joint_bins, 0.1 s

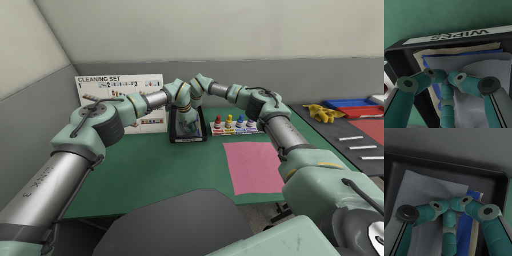R joints 86 27 -89 63 -129 73 -39, 742 -212 47, 49 5 -87, -46 -84 -30, 2, tips 0 -8 146, 10 5 147, -6 6 146. L joints 91 -10 -96 54 -108 86 136, 567 -166 45, 7 -22 -97, -12 97 -23, 3, tips 0 8 146, 9 -5 147, -8 -6 147. Torso joints 268. Base. Head -17 43. Camera 106 -27 509, 70 -22 -69, -30 -96 0

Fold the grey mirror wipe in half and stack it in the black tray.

128 128 128 128 128 128 128 0 128 128 128 128 128 128 128 128 128 128 128 128 128 128 128 128 0 128 128 128 128 128 128 128 128 128 128 128 128 128 128 128
